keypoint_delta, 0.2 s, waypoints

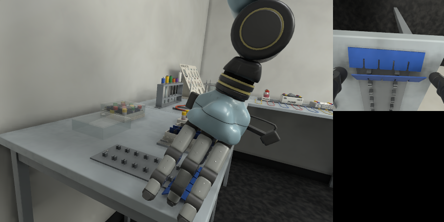R 69 205 338, -26 96 11, -43 -1 -90, 139, tips 0 -82 176, 30 125 157, 0 80 178, -30 125 157. Camera 235, 2 23 97, 100 -9 0

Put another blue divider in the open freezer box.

R500500500492500485507501516t500512503i500500500m500489502r500500500
